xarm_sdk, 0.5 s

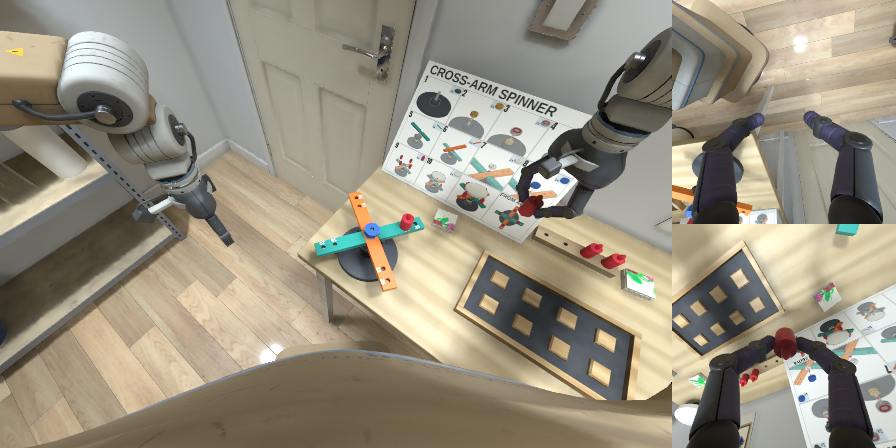R 345 -380 212, 1 -1 -100, 96 29 1, 20, tips 0 -17 145, 0 19 146. L 380 218 131, 0 0 -100, 77 64 0, 46, tips 0 31 146, 0 -31 147. Base. Camera 89 -6 587, 54 -3 -84, -6 -100 0
right.set_servo_cartesian([345.5, -380.4, 212.1, 179.5, 1.0, 106.7])
right.set_gripper_position(133)
right.move_thumb(0.0, -16.9, 145.5)
right.move_index(0.0, 19.4, 145.9)
left.set_servo_cartesian([379.7, 218.4, 131.4, -179.9, -0.3, 129.8])
left.set_gripper_position(310)
left.move_thumb(0.0, 31.4, 145.9)
left.move_index(0.0, -31.2, 146.9)
base.move(0.0, 0.0, 0.0)

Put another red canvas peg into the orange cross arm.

right.set_servo_cartesian([378.8, -237.4, 227.6, 179.9, 0.3, 126.0])
right.set_gripper_position(32)
right.move_thumb(0.0, -1.3, 138.7)
right.move_index(0.0, -3.4, 136.5)
left.set_servo_cartesian([380.0, 218.7, 131.2, -179.9, -0.2, 129.8])
left.set_gripper_position(314)
left.move_thumb(0.0, 31.3, 145.9)
left.move_index(0.0, -31.9, 146.7)
base.move(0.0, 0.1, 0.0)
